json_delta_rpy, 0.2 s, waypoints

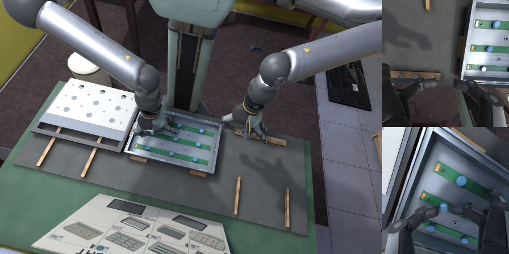R 452 -26 867, -1 1 -100, -54 84 1, 17, tips 0 -20 129, 23 85 142, 0 15 130, -23 85 143. L 398 272 944, 1 0 -100, -2 -100 0, 28, tips 0 24 129, 23 -102 129, 0 -22 131, -23 -101 131. Base. Camera 791 114 1608, -48 -1 -88, -21 97 11

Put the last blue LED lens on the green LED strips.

{"right": {"position": {"x": 0.1, "y": -0.4, "z": -0.7}, "rotation": {"roll": -0.4, "pitch": -0.3, "yaw": 0.0}, "grip": 0.23, "thumb": {"thumb_x": 0.0, "thumb_y": -4.5, "thumb_z": 0.0}, "index": {"index_x": 0.0, "index_y": 11.7, "index_z": -8.0}, "middle": {"middle_x": 0.0, "middle_y": 6.7, "middle_z": 0.0}, "ring": {"ring_x": 0.0, "ring_y": 11.8, "ring_z": -8.5}}, "left": {"position": {"x": 0.0, "y": 0.1, "z": 0.0}, "grip": 0.23, "thumb": {"thumb_x": 0.0, "thumb_y": 0.1, "thumb_z": -0.1}, "index": {"index_x": 0.0, "index_y": 0.0, "index_z": -0.1}, "middle": {"middle_x": 0.0, "middle_y": -0.1, "middle_z": -0.1}, "ring": {"ring_x": 0.0, "ring_y": -2.9, "ring_z": -2.9}}, "base": {"forward": 0.1, "left": 0.0, "turn_left": 0.0}}
